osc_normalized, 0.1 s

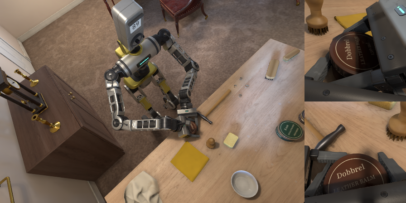R 598 -70 21, 39 59 -71, 83 -56 0, 85. L 577 -96 18, 69 -58 -42, -64 -76 0, 78. Camera 830 -307 927, -52 17 -84, 63 74 -24

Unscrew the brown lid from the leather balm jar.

[0.007, 0.011, -0.023, 0.000, 0.000, 0.000, -0.08, 0.000, 0.000, 0.000, 0.000, 0.000, 0.000, -0.09]
